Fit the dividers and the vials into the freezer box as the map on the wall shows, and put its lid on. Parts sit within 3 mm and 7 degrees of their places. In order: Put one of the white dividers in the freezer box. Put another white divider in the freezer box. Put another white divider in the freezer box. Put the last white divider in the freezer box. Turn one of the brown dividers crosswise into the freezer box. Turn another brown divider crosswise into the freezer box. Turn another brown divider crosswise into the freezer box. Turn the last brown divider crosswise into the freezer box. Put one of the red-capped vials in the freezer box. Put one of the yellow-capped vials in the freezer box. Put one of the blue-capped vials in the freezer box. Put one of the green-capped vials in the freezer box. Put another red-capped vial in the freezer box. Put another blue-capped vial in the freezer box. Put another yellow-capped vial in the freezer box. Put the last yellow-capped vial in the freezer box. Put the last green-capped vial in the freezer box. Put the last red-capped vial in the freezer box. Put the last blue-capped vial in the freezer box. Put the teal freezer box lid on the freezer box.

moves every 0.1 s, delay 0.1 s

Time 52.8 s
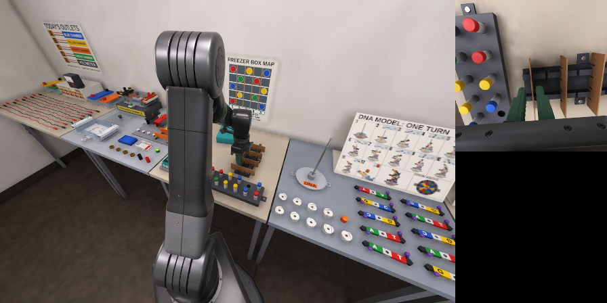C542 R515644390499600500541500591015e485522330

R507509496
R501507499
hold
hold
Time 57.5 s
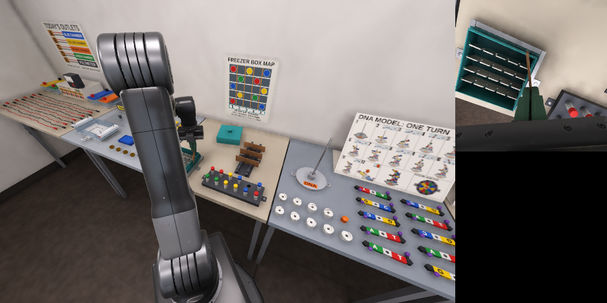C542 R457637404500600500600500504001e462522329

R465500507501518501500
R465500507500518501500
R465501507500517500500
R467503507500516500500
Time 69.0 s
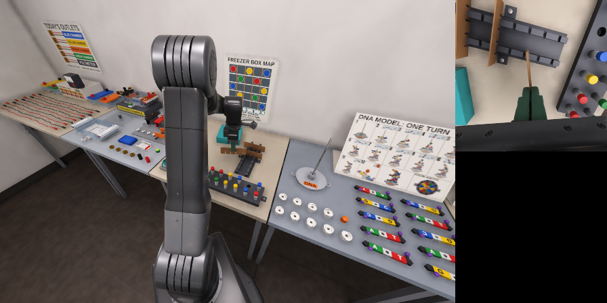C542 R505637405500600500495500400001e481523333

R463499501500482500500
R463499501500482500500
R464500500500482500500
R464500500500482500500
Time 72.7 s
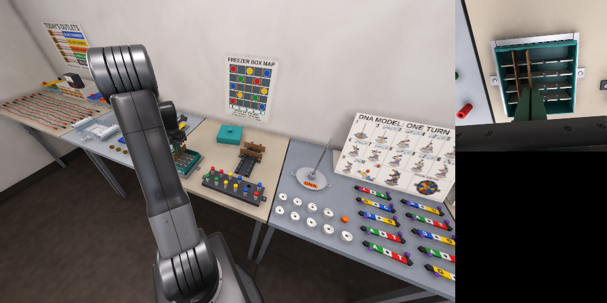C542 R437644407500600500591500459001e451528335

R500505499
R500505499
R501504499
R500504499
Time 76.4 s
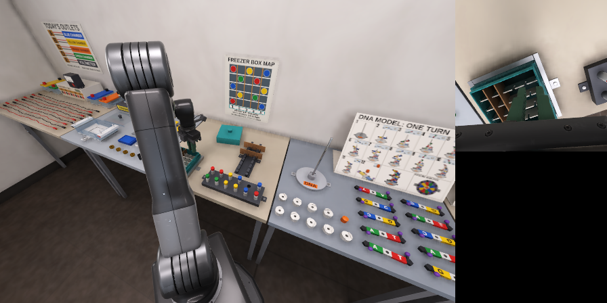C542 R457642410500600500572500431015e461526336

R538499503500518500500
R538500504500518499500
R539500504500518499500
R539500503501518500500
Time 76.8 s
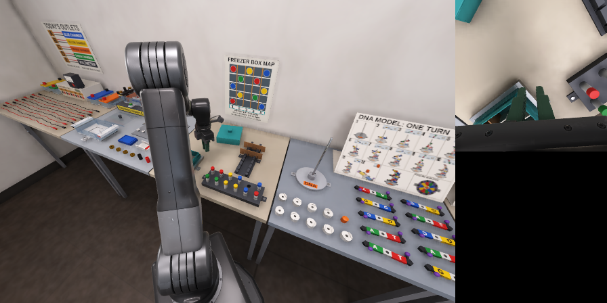C542 R474642411500600500550500414015e468527338

R538499503501518500500
R538498503500518499500
R538499504500518499500
R538499504500518500500
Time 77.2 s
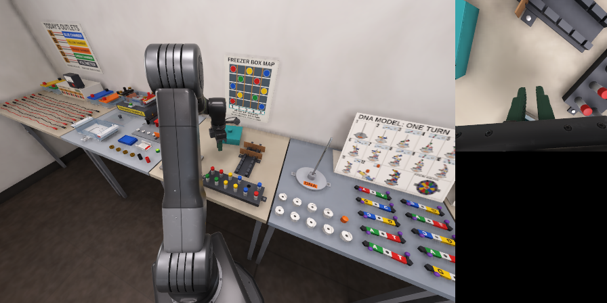C542 R492642413500600500525500403015e475528341

R538499503500518500500
R538499503500518500500
R538500503501517500500
R538501503500517499500
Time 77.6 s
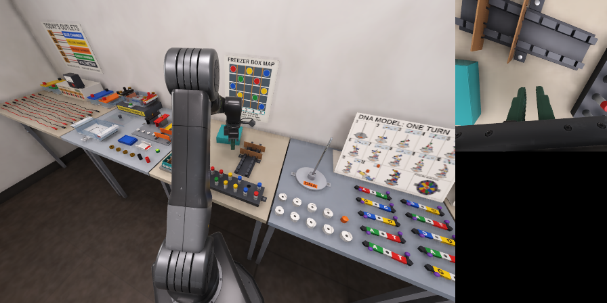C542 R509642416499600500497500400015e483530344

R537501503500518499500
R536502503500518500500
R531505502500515500500
R522507502500511499500
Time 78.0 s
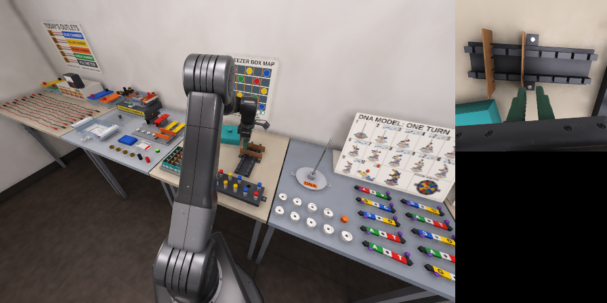C542 R525643417500600500470500405015e491534347

R512508501501507499500
R504508499
R500506498
R499502499500500500500
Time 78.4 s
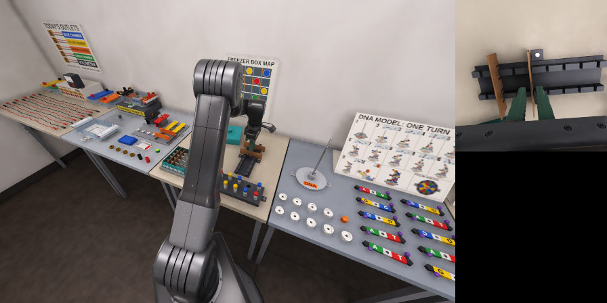C542 R532647418500600500459500409015e495537350

hold
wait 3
R499499499
R498499499
hold
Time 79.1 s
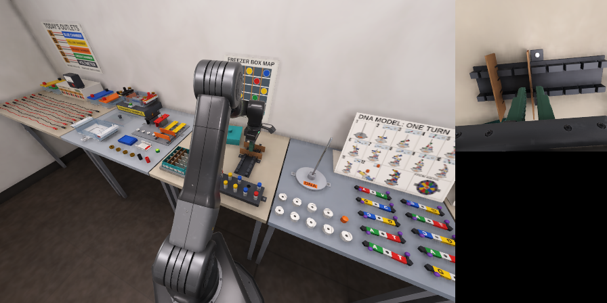C542 R532648418500600500459500409015e495537350

hold
R500500499
R500505499
R500511499
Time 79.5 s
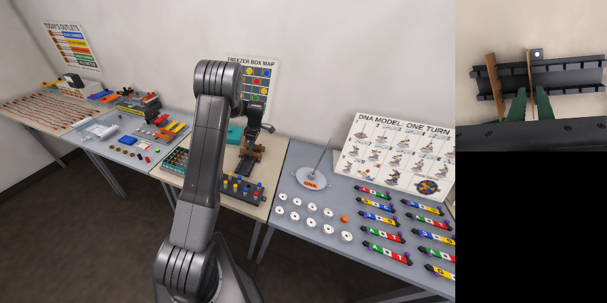C542 R531648418500600500459500409015e495537350

R499513499
R499511499
R500506499
hold
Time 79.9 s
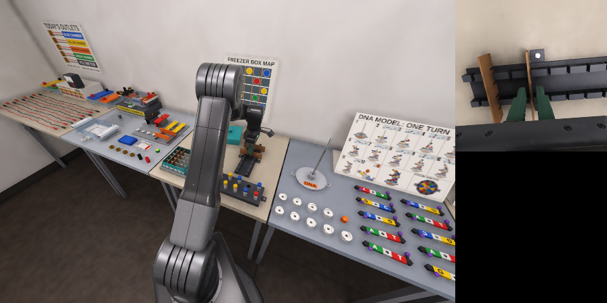C542 R531654418500600500459500409015e495539352

R500499499
R499499499500500500485
hold
hold
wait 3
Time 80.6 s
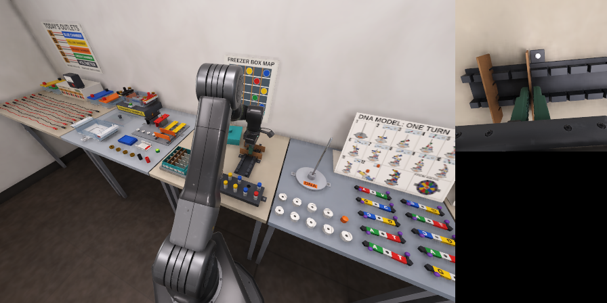C542 R531654418500600500459500409002e496540353

R500498499
R500493499
R500487499
R499478498
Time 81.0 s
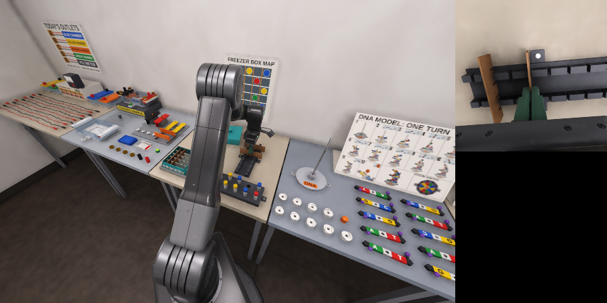C542 R531653418500600500459500409001e495539352

R497471498500499500500
R488471497500493500500
R477476496500487500500
R469484494500484500500
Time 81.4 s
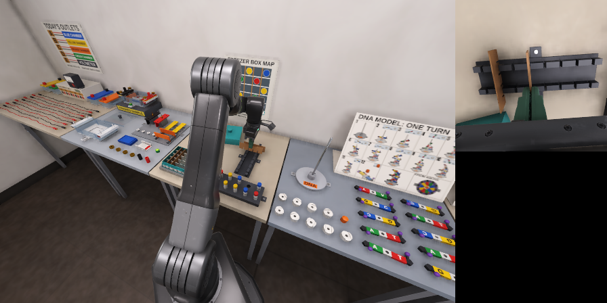C542 R529642418500600500463500407001e493534347

R465492493500483500500
R464497493500482500500
R464498494500482500500
R464499494500482500500
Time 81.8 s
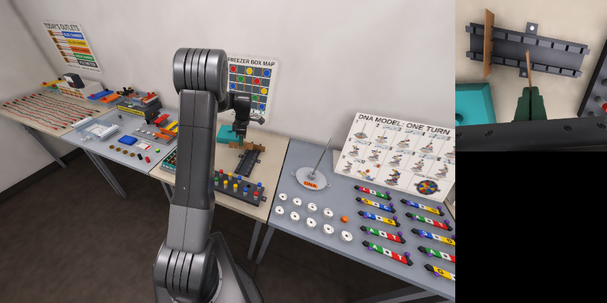C542 R515638416500600500489500401001e486530342

R464499493500482500500
R464499493500482500500
R464499493500482500500
R464499493500482501500
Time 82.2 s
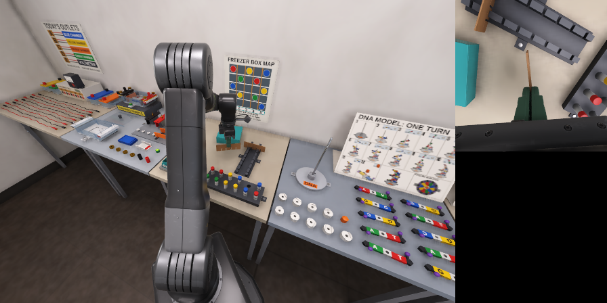C542 R501638413501600500513500401001e478527339

R464499493500482501500
R464499493500483500500
R464499494500483500500
R464499494500482500500
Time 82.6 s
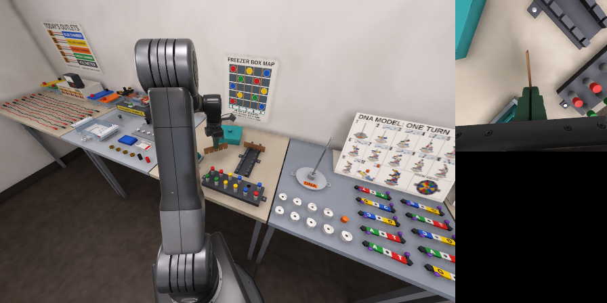C542 R483638411500600500542500409001e472525336

R464499493500482500500
R464499493500482501500
R464499493500482501500
R464500493500482500500
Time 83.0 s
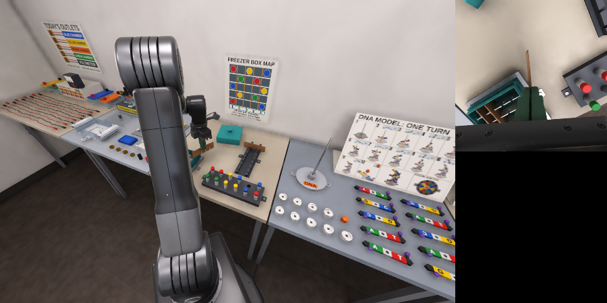C542 R467638408500600500566500425001e465524333

R464500493500482500500
R465500494500483500500
R467501494500484500500
R473503495500486501500
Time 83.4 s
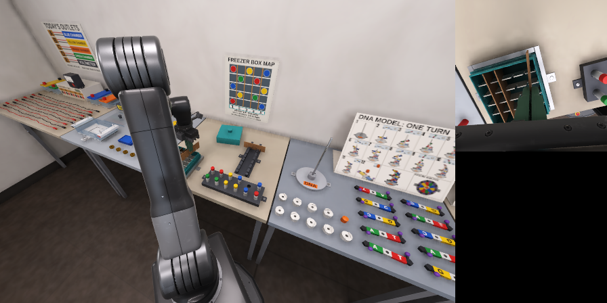C542 R451638406501600500584500445001e459524332

R481505496500490501500
R491507498500495500500
R498507499
R501504499
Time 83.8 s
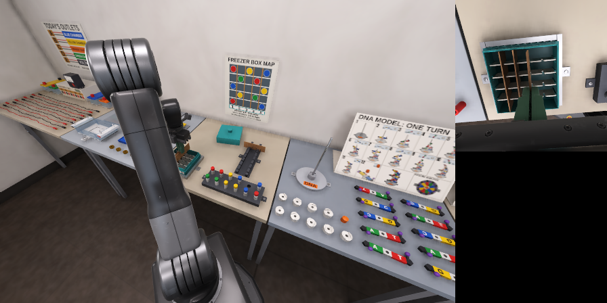C542 R443640404500600500591500458001e455525332

R501501499
hold
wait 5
R501499500
hold
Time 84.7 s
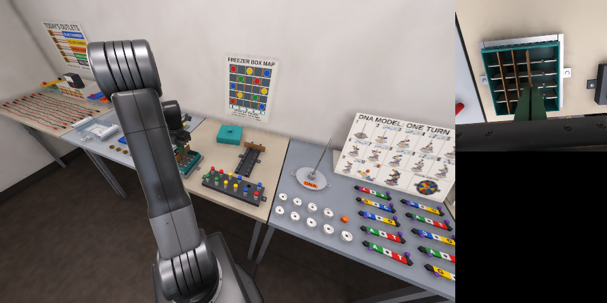C542 R443642404500600500591500459001e455525333

hold
hold
R500500499
R500501499
R500503499
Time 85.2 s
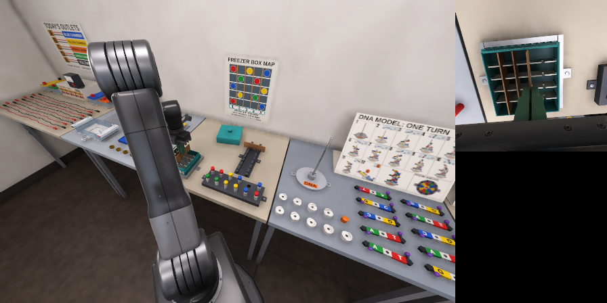C542 R443642405500600500591500459001e455525333

R500504499
R500504499
R500504499
R500505499
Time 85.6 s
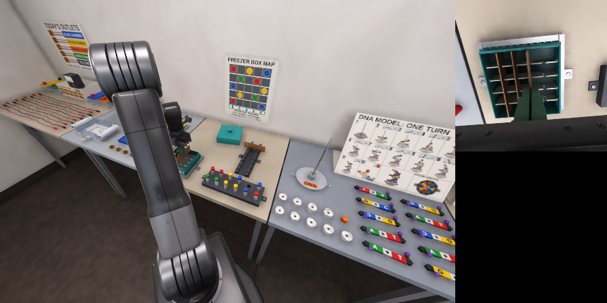C542 R443644404500600500591500459001e454526334

R500505499
R500505499
R500505499
R501505499
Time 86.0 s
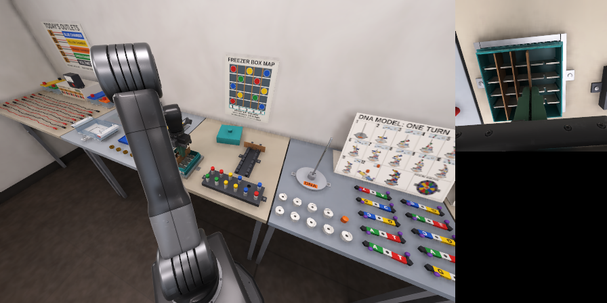C542 R443646404500600500591500459001e454527335

R501505499
R500505499
R500505499
R500504499
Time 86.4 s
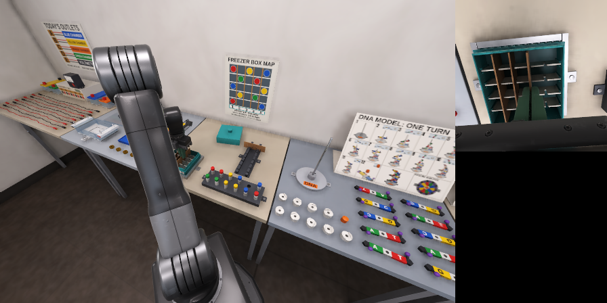C542 R443649404500600500591500459001e453528336

R500504499
R500505499
R501505499
R501505500
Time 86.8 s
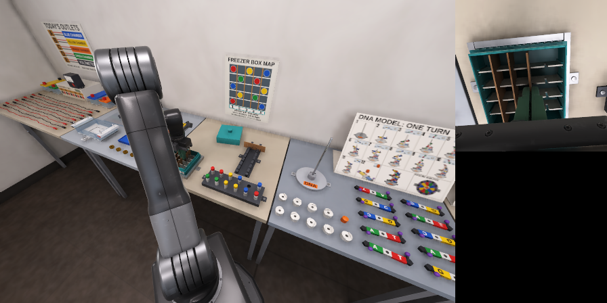C542 R443651404500600500591500459001e453529337

R500505500
R500505499
R500507499
R500499499
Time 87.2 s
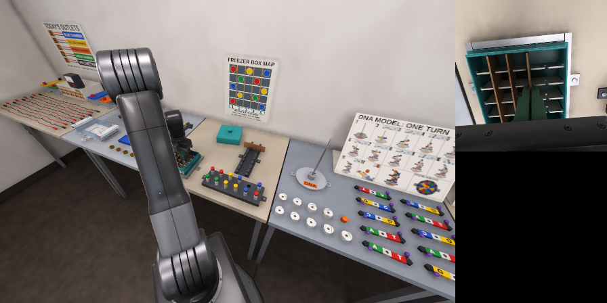C542 R443652405500600500591500459001e452529339

hold
hold
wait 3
R500500499500500500514
hold
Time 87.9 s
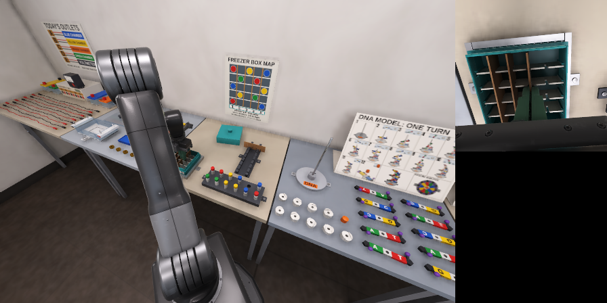C542 R443652404500600500591500459001e452529338

hold
hold
hold
hold
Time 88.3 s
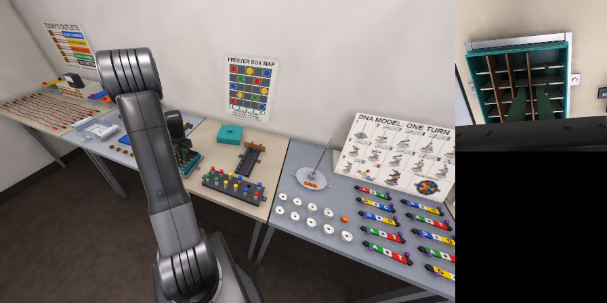C542 R443653404500600500591499459015e452529338

R500494500
R500485500
R507479501501503500500
R519478504501509500500
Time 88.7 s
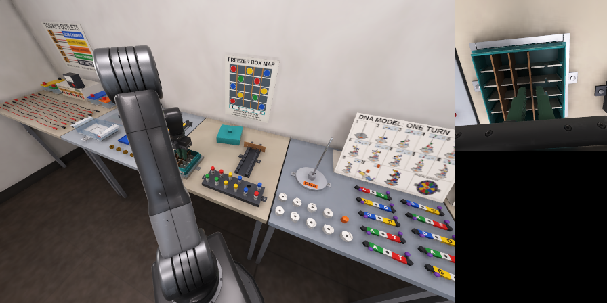C542 R443648405500600500591500458015e453528337

R530482507500514500500
R536490510500517501500
R538496511500518500500
R539498511500518500500
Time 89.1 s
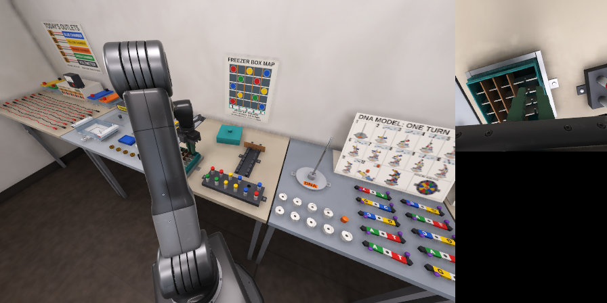C542 R457642409500600500579501439015e459526335

R539499510500518500500
R539500510500518500500
R539500510500518500500
R539499511500518499500
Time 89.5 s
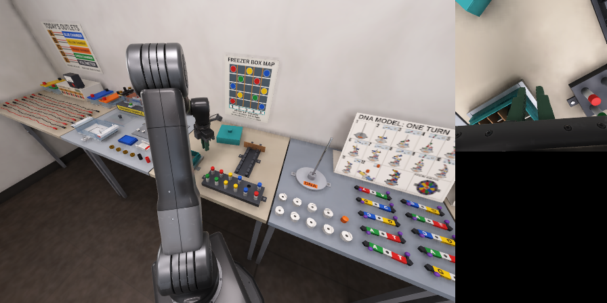C542 R474642414499600500560500420015e467527339

R538499511500518499500
R538499510500518500500
R539499510501518500500
R538499510501518499500
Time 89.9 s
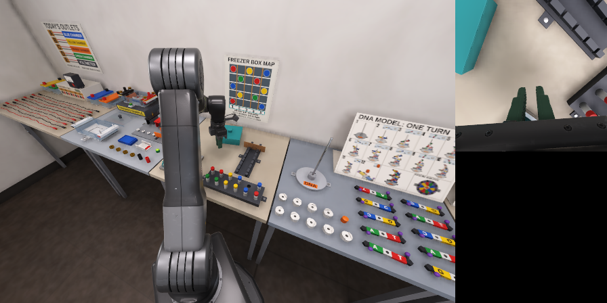C542 R491642419499600500535500406015e474530344

R538499511500518499500
R538499511500517500500
R538500510500517500500
R538499510500518500500
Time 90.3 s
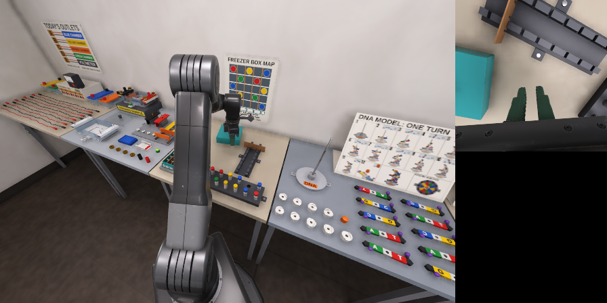C542 R508642424500600500509500400015e482534348

R538499510501518500500
R538499510501518499500
R538501510500518499500
R537503510500517500500
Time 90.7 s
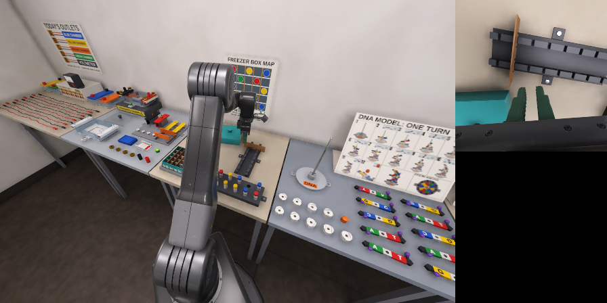C542 R523642428500600500484500401015e490539353

R531505509500515500500
R523507506500512500500
R513508503501508499500
R505508501501503499500
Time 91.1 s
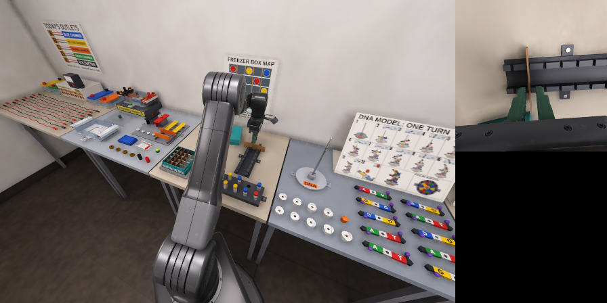C542 R537645432499600500462499408015e498546358

R500506499
R500502499500500500500
hold
hold
R499499499
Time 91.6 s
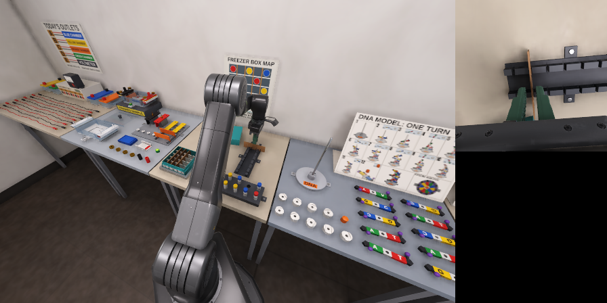C542 R538648433500600500459500409015e499547359

hold
hold
R498499498
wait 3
R500505499
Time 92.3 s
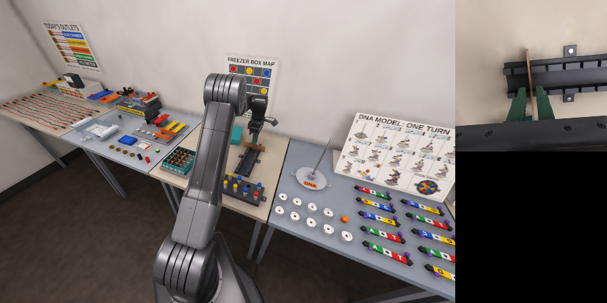C542 R538648433500600500459500409015e499547359

R500511500
R500513499
R499511499
R499507499
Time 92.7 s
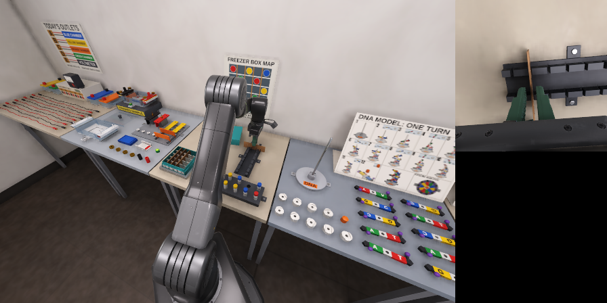C542 R538651433500600500459500409015e499549361

hold
R500499498
R500498498500500500485
hold
hold
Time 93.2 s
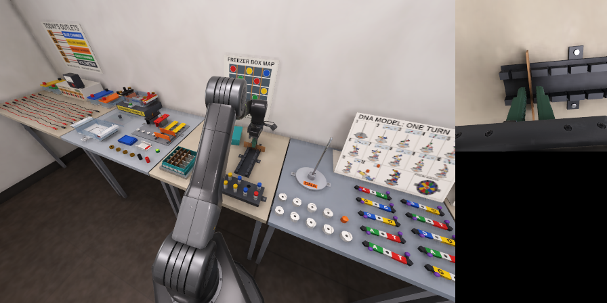C542 R538654433500600500459500409015e499550361

hold
R500498499
R500493499
R499487499
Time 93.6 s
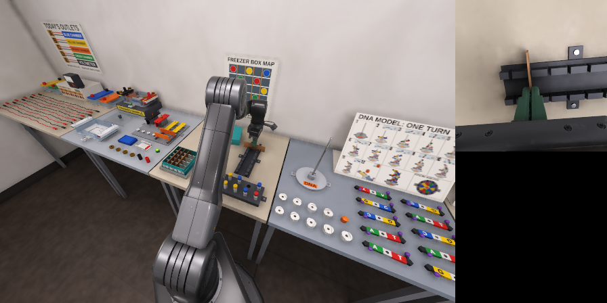C542 R538654433500600500459500409001e499550361

R499477499
R498470498500499500500
R488471495500493500500
R476476491500487500500
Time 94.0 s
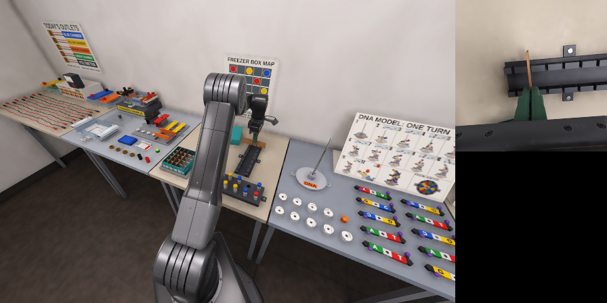C542 R537645433500600500460500408001e498546358

R467484488500484500500
R465492486500482500500
R464497487500482500500
R464499487500482500500
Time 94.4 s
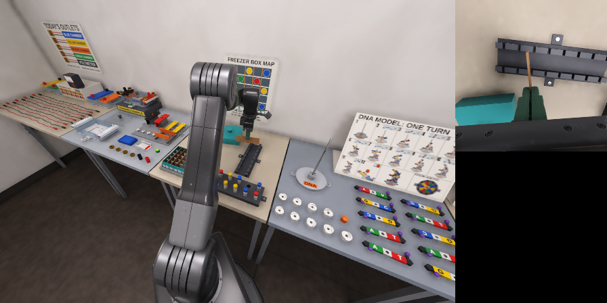C542 R525638428500600500482500402001e491538352

R464499486500482500500
R464499486500482500500
R463499486500483500500
R463499487500483500500
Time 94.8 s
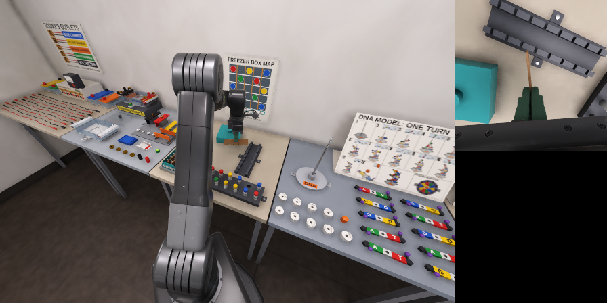C542 R509638423501600500510500400001e483532347

R464499486500482501500
R464499486500482501500
R464499486500482500500
R463499487500482500500
